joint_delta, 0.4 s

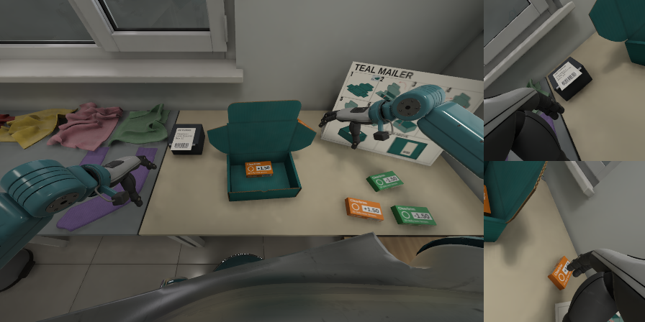R joints 5 69 4 108 71 -60 -10, 467 -436 119, 4 -9 -100, 92 40 0, 96, tips 15 -19 119, 21 113 120, 4 114 121. L joints 29 54 -32 138 37 -82 46, 418 213 116, -1 -5 -100, -98 20 0, 96, tips 16 12 123, 21 -106 124, 4 -106 125. Torso joints 280. Base. Head -13 56. Camera 148 -16 543, 55 -12 -83, -22 -98 0

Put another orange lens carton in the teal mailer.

R791369294360381431488500t500501500i500500500m500500500 L500500500500499500500500t499500500i500500500m500500500 B500500500
